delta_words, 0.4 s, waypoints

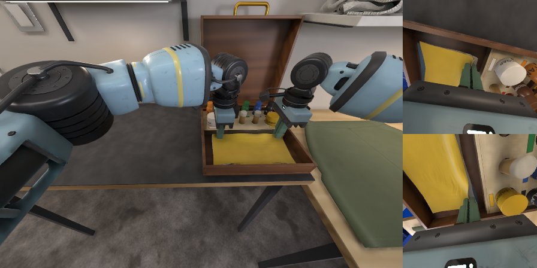R 265 318 342, 0 100 0, 0 0 100, 2. L 64 318 339, 0 100 1, -1 -1 100, 2. Base. Head 0 43. Camera 361, 0 68 73, 100 0 0

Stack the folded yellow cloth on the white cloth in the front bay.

R up 2 away 10 cw 1 open 20 L up 2 away 11 cw 1 open 20 B500500500 E499495
